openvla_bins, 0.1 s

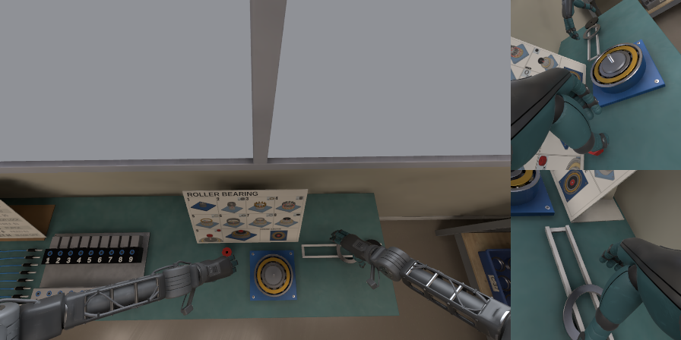R 349 315 876, 12 50 86, -65 -62 45, 96, tips 15 -21 118, 21 115 119, 3 116 120, -12 116 117. L -112 358 815, 0 35 94, -95 28 -11, 30, tips 15 -24 124, 21 -70 126, 4 -69 125, -13 -70 122. Base. Head 0 69. Camera 1000, 0 -36 -93

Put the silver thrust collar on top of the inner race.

132 129 135 134 132 148 255 128 128 128 128 128 128 128 128 128 128 128 128 128 128 128 128 128 128 80 128 128 128 128 128 128 128 128 128 128 128 128 128 128 128 128 128
